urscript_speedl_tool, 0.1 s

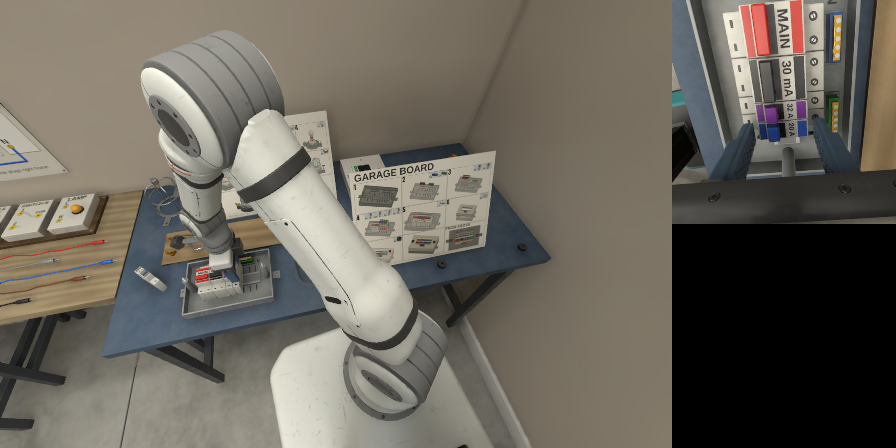R -275 675 362, 0 100 0, -22 0 98, 54. Base. Head -19 53. Camera 758, 0 80 60, 100 0 0

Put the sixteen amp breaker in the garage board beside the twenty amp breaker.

speedl(in_tool([0.076, 0.008, -0.169, 0.00, 0.00, -0.26]), a=5)
rq_move(111)
set_base([0.000, 0.000, 0.00])
set_head([0.00, 0.00])
